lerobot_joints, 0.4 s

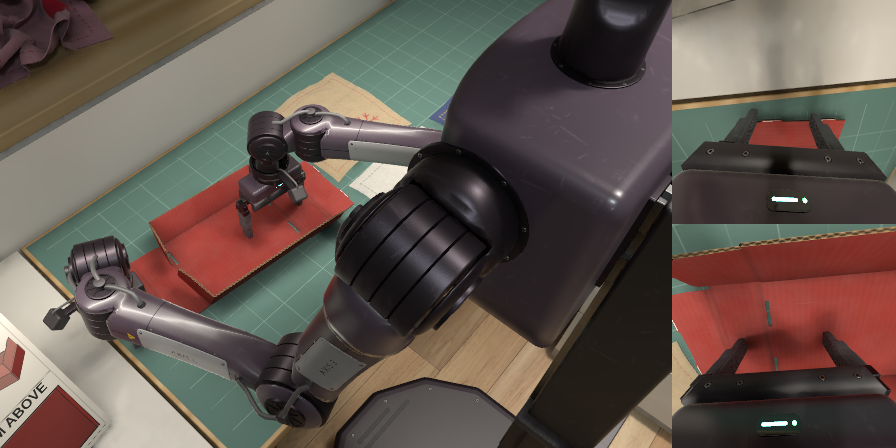R joints 21 -7 -24 64 -20 -85 51, 506 -6 15, 1 0 -100, 11 99 0, 110. L joints 13 8 17 75 -45 -79 -72, 520 327 20, 13 -2 -99, 98 -15 13, 75. Torso joints 820. Base. Camera -75 503 979, 39 -47 -79, -74 -67 3
{"right_j1.pos": 20.5, "right_j2.pos": -7.3, "right_j3.pos": -24.0, "right_j4.pos": 64.5, "right_j5.pos": -19.7, "right_j6.pos": -85.0, "right_j7.pos": 50.8, "right_grip.pos": 100, "left_j1.pos": 12.7, "left_j2.pos": 8.1, "left_j3.pos": 16.6, "left_j4.pos": 74.9, "left_j5.pos": -44.7, "left_j6.pos": -79.5, "left_j7.pos": -71.8, "left_grip.pos": 68, "t1.pos": 820.1, "forward.pos": 0.0, "left.pos": 0.0, "turn_left.pos": 0.0}

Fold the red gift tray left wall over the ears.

{"right_j1.pos": 20.1, "right_j2.pos": -7.3, "right_j3.pos": -23.7, "right_j4.pos": 62.8, "right_j5.pos": -19.6, "right_j6.pos": -83.5, "right_j7.pos": 50.8, "right_grip.pos": 100, "left_j1.pos": 8.1, "left_j2.pos": 8.5, "left_j3.pos": 16.1, "left_j4.pos": 80.4, "left_j5.pos": -44.4, "left_j6.pos": -73.1, "left_j7.pos": -71.5, "left_grip.pos": 68, "t1.pos": 819.3, "forward.pos": 0.0, "left.pos": -0.1, "turn_left.pos": 0.0}
